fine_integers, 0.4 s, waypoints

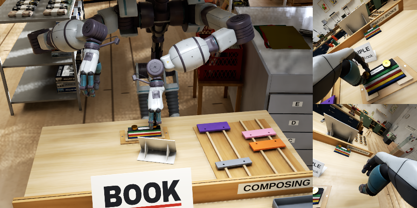R 691 -403 275, 1 0 -100, 90 -44 1, 42, tips 21 27 154, 34 89 155, 9 89 155. L 703 -145 77, 0 0 -100, -100 5 0, 0, tips 8 -44 153, 37 -73 155, 9 -55 87. Base. Camera 2136 -360 1022, -85 14 -50, 17 99 -2
69091,-40342,27490,26585,16640,107,4213,2121,2681,15354,3414,8919,15501,927,8948,15454,70284,-14488,7699,21628,-22743,0,0,768,-4395,15309,3722,-7298,15474,875,-5533,8708,0,0,0

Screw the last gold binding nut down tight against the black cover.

69105,-40343,27485,26585,16641,107,4218,2137,2670,15353,3411,8925,15498,924,8954,15450,70291,-14495,7637,21617,-22750,-8,402,619,-3983,15304,3904,-7717,15476,874,-5533,8677,0,7,0
